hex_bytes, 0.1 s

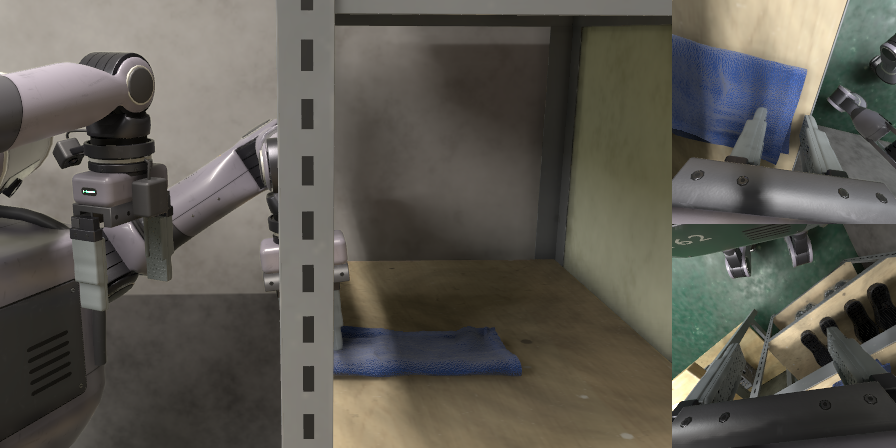R -220 258 771, 0 100 0, 42 0 91, 94. L -23 345 827, 12 99 0, -99 12 -7, 39. Camera 1317, 0 24 97, 100 0 0

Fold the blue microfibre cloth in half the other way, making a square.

8008008008008008000007FF7FE82D80080080099E
